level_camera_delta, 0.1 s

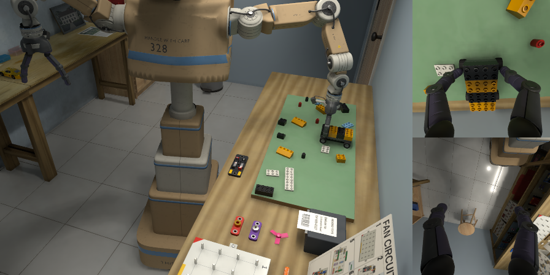R -523 488 1038, 0 100 0, 99 0 -12, 126, tips 0 -74 146, 0 74 147. L 521 823 1263, 0 100 0, 36 0 93, 72, tips 0 44 146, 0 -44 147. Base. Camera 892, 0 57 82, 100 0 0

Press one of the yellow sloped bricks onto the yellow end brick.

R500500500500500500500 L500495499500500500499t500500500i500500500 B500500500
